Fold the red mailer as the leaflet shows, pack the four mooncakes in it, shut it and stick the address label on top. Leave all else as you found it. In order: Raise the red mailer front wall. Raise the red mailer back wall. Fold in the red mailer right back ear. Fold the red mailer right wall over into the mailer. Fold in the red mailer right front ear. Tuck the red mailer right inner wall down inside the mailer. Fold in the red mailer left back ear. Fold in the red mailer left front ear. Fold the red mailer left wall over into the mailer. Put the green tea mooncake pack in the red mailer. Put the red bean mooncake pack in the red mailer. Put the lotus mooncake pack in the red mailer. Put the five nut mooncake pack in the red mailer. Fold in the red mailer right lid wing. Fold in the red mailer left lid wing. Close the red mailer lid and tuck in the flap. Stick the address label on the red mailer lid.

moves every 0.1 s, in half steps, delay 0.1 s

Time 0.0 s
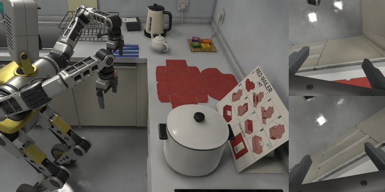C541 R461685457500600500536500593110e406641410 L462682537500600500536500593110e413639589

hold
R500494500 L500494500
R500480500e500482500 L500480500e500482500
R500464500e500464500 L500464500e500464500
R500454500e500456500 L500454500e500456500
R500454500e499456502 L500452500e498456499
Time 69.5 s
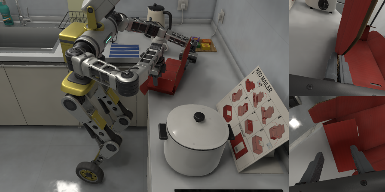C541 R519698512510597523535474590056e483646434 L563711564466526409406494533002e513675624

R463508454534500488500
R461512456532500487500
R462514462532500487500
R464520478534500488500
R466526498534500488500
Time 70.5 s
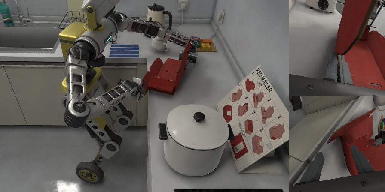C541 R499709506531560574521420556056e438662409 L563711564466526409406494533002e513675624

R483524526519500494500
R493512513509502495500
R498504504
hold
hold
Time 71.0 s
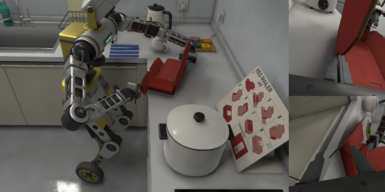C541 R495714511535547581516412544056e436668410 L563711564466526409406494533002e513675624

hold
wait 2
R500500502
hold
R500500502502498500500
hold
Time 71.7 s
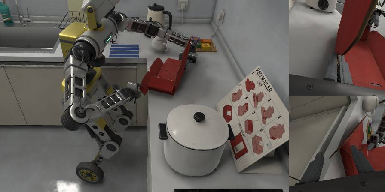C541 R495714512535547581516412544056e436668410 L563711564466526409406494533002e513675624

R502500500
R509502513
R520506538498502500500
R530510562
R536512572500504500500
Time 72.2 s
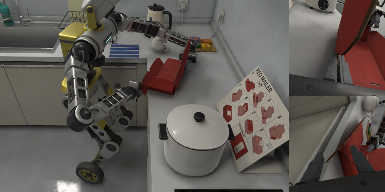C541 R497715517535547581516412544056e440671412 L563711564466526409406494533002e513675624

R527520569498506498500
R508530559496510496500
R493546544490512497500
R484560522480512500500
R485552508474508503500
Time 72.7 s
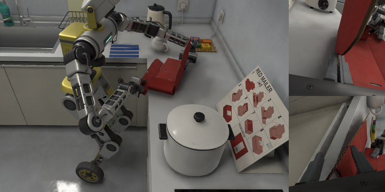C541 R500724533541551576518414548056e445692426 L563712565466526410406494533002e513675624

R494526501469504509500
R500504498466500512500
R502494496464498512500
R502494496464500514500
R502494498464500514500
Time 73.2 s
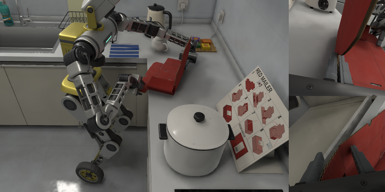C541 R499728532538574556526434570056e452698434 L563712565466526409406494533002e513675624

R502494500464498512500
R504494502466498512500
R504494504466500514500
R504494504464500514500
R505492507464498514500
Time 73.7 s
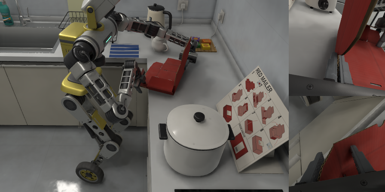C541 R499726533528592529533463587056e470695447 L563712565466526410406494533002e513675624

R507492511466498514500e561466567
R510490515468498513500e560456563
R512486521475498509500e554450556
R513482528485500504500e545450545
R515476532496500502500e536452536
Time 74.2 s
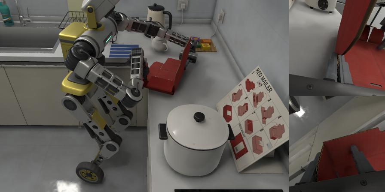C541 R502722537518598502535491593056e486686464 L563711565466526410406494533002e513674624

R516480536e529456529
R522490543e521468532
R523502547
R523514545 L491512491502500504500
R522518535
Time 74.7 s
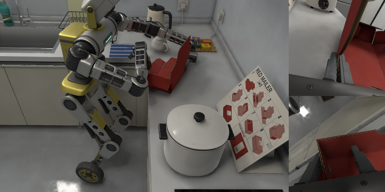C541 R504720545515599499536495593058e493676473 L563712566467527410406496533004e514674623

hold
hold
hold
R500504500502500498500
hold
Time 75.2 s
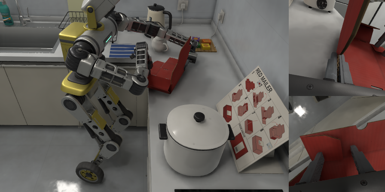C541 R506722549517598502535492593056e493677476 L562712565465526410406494535003e514675623

hold
hold
R496498504500504500540
R489492505500506502540
R485490506500508502540
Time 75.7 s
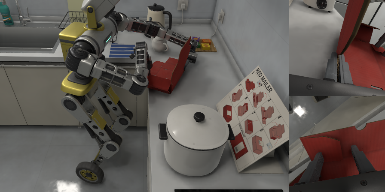C541 R506721549518598501537492593074e493677477 L562712565465526410406493535003e514675623

R486490502500510500521e507484507
R485492494e509478493
R484492482502502500500e504486480
R484478478508502501500
R484460478512502501500
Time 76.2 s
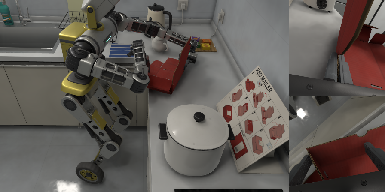C541 R501718547518598501542491591110e495674476 L562712565465526410406493535002e513675623

R482440476516504504500e505464454
R479424474519508508500e503460450
R477420469519518508500e502456448
R477430467517526510500e499454452
R486454476513530509500
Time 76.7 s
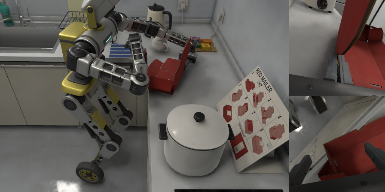C541 R495699540514598516552479583110e495665463 L562712565465526410406493534002e513675624

R496480485509532509500
R499494490505534509500
R501500492505534509500
R503500492505534509500
R503500492505536509500
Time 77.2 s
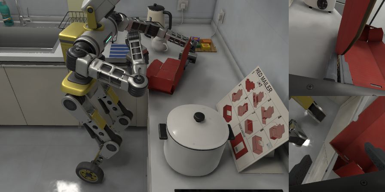C541 R494695536512597520576478561110e494663457 L562712565465526410406493534002e513675624

R501500494505534509500e497494490
R501500492505534509500e498482486
R503500492505534509500e497486488
R503500492503534508500
R501500492503534508500
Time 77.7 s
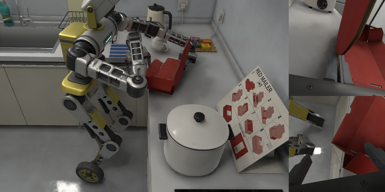C541 R494695534511597520594483531110e493662454 L562712565465526410406493534002e513675624

R501500492505534509500
R501500492505534509500
R503498492505536507500
R503500492505536507500
R501502494505534507500
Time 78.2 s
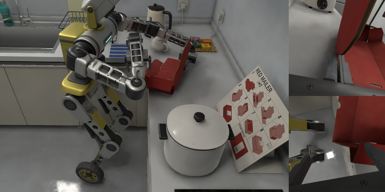C541 R494694532511597521599490497110e492663452 L562712565465526410406493534002e513675624

R501506494503534506500
R501512494502536504500
R500516496502536502500
R498518496502534502500
R498520496500534502500
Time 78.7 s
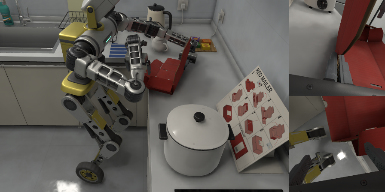C541 R494697531514597520593494464110e491666451 L562712565465526410406493534002e513675624

R498520498500536500500e502500502
R498520498500536500500e504488500
R498520496500536500500e504494504
R498520496502536500500
R498520496502536502500
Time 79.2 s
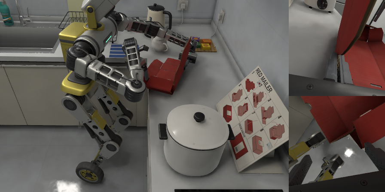C541 R493703530519597515575495435110e491666452 L562712565465526410406493534002e513675624

R498520496500536502500e503500506
R498520496500536500500e507486507
R498518496500534500500e505494507
R498518496502532502500e501504508
R498516498502526502500e501502506
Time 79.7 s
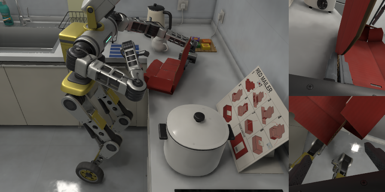C541 R492708528523597508549496413110e492666453 L562712565465526410406493534002e513675624

R498512498500518500500e503496506
R500506498500510500500
hold
hold
hold
R507522495498502502500
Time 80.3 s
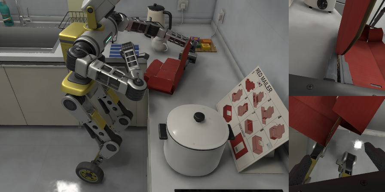C541 R492710528523597506539497408110e492666454 L562712565465526410406493534002e513675624

R511544491
R515550490500502504500
R517544490
R521530492498500500500
R523514492
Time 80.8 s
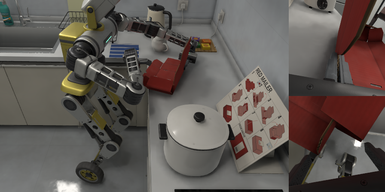C541 R495719526521598505537497407110e489670452 L562712565465526410406493534002e513675624

R523498494502500498500
R521486496506498501500
R525478495506498501500
R527478493506496501500
R529480493506494501500
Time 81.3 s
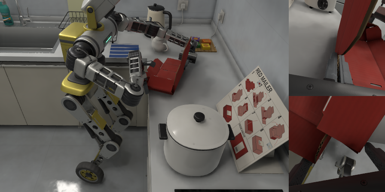C541 R501718524521598507539499408110e488669448 L562712565466526410406493533002e513675624

R533480493506492501500
R539482494506490497500
R539488492507490495500
R533492493505488492500
R526496497503488490500
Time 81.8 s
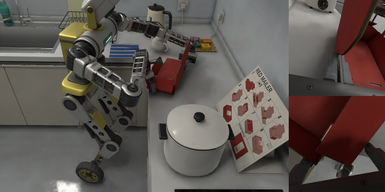C541 R510713522521596515547504412110e486666443 L562712565466526409406493533002e513675624

R522498500503488490500
R518498500503488492500
R512500499
R506500501
hold
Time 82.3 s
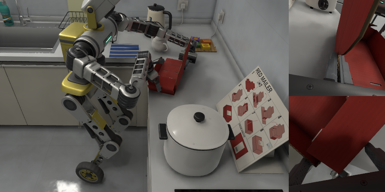C541 R515712522526594520556502417110e485665441 L562712565466525409406493533002e513675624

hold
R510500497500494498500 L496510498502502498500
R519500494500488496500 L496510498502502496500
R523500492500486496500 L496510498501502494500
R523500494501486494500 L494510497501502492500
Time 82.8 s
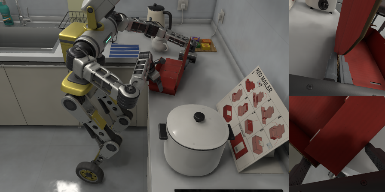C541 R517712521526594522561501421110e485665440 L562712565467525409406495533002e513675625

R518500498501484492500 L494510497501502492500
R514498502501484490500
R512498503499482490500
R512498505499482490500 L496510498
R511498507501482490500
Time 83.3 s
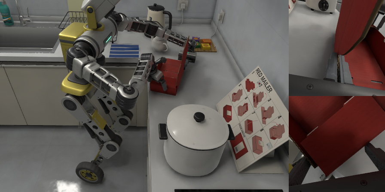C541 R520712521529592527573496432110e483664438 L562712565469526409405499532002e512675626

R509498507503484490500
R509498507503484490500
R507496507501486490500
R507494507499488490500
R507492507497490492500
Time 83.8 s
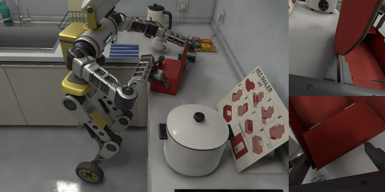C541 R522711523533589532582490443110e482664437 L562712565469526409405499532002e512675626

R507492509494492495500
R505492511492490499500 L494510495504504498500
R505492513490490501500
R506490515490488501500
R506492517490488501500 L493512491
